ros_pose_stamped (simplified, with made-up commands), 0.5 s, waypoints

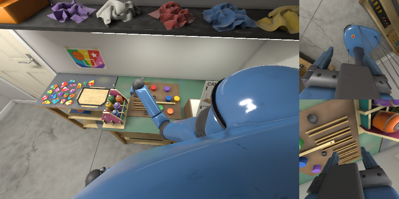R 578 -172 1020, 35 -1 -94, 59 78 21, 70. L 171 220 885, 0 0 -100, 5 -100 0, 94. Base. Head -28 58. Camera 91 -33 1741, 47 -25 -85, -47 -88 0
right_pose: {position: {x: 0.5783, y: -0.1724, z: 1.0204}, orientation: {x: 0.329, y: 0.928, z: 0.056, w: 0.167}}
right_gripper: {position: 0.0700}
left_pose: {position: {x: 0.1715, y: 0.2199, z: 0.8849}, orientation: {x: -1.000, y: -0.025, z: 0.001, w: 0.000}}
left_gripper: {position: 0.0940}
base: {forward: 0.0000, left: 0.0000, turn_left: 0.000}
head: {pan: -0.487, tilt: 1.012}

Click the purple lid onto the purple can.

right_pose: {position: {x: 0.5891, y: -0.3675, z: 0.9812}, orientation: {x: 0.376, y: 0.901, z: -0.037, w: 0.213}}
base: {forward: 0.0001, left: 0.0000, turn_left: 0.000}
head: {pan: -0.489, tilt: 1.011}
